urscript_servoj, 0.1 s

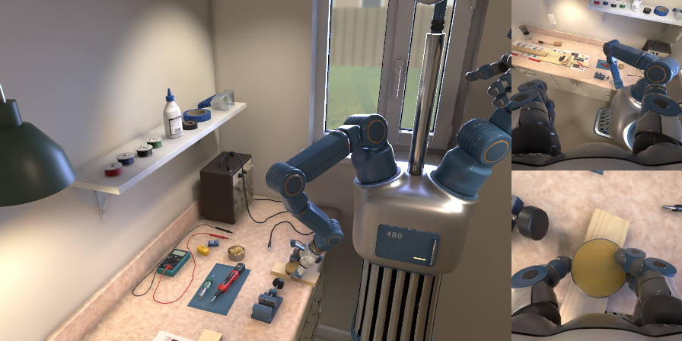R joints 39 87 -12 124 31 -72 110, 154 -370 47, 2 -58 -81, -98 -19 11, 58, tips 0 -41 116, 16 29 115, -15 49 117. L joints -54 -29 -30 112 14 68 39, 284 110 788, 19 -82 -55, -96 -28 9, 115, tips 0 72 116, 15 -71 117, -15 -71 117. Torso joints 530. Camera 1314 -53 1001, -84 -34 -42, -36 93 -3
servoj([0.6801, 1.5242, -0.2079, 2.1586, 0.5480, -1.2608, 1.9238]) # right
rq_move(126) # right
set_thumb([0.000, -0.041, 0.116]) # right
set_index([0.016, 0.029, 0.115]) # right
set_middle([-0.015, 0.049, 0.117]) # right
servoj([-0.9438, -0.4993, -0.5153, 1.9480, 0.2484, 1.1859, 0.6740]) # left
rq_move(0) # left
set_thumb([0.000, 0.072, 0.116]) # left
set_index([0.015, -0.071, 0.117]) # left
set_middle([-0.015, -0.071, 0.117]) # left
set_torso([0.530])

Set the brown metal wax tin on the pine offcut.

servoj([0.6803, 1.5242, -0.2076, 2.1580, 0.5479, -1.2598, 1.9230]) # right
rq_move(124) # right
set_thumb([0.000, -0.043, 0.116]) # right
set_index([0.016, 0.031, 0.115]) # right
